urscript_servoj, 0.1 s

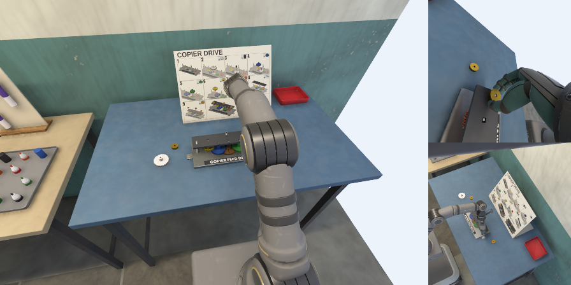R joints -7 33 -12 75 -28 87 115, 504 -108 76, 0 0 -100, -40 -91 0, 23, tips 13 20 104, 20 56 105, 5 55 105. Torso joints 441. Base. Head -9 47. Camera 19 146 574, 68 -11 -73, -16 -99 0
servoj([-0.1247, 0.5759, -0.2047, 1.3062, -0.4858, 1.5239, 2.0124])
rq_move(183)
set_thumb([0.013, 0.020, 0.104])
set_index([0.020, 0.056, 0.105])
set_middle([0.005, 0.055, 0.105])
set_torso([0.441])
set_base([0.000, 0.000, 0.0000])
set_head([-0.1609, 0.8140])

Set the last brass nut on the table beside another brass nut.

servoj([-0.1209, 0.3359, -0.1601, 1.6520, -0.6522, 1.1230, 1.6680])
rq_move(240)
set_thumb([0.014, 0.035, 0.101])
set_index([0.019, 0.050, 0.103])
set_middle([0.005, 0.049, 0.103])
set_base([0.000, 0.000, 0.0001])
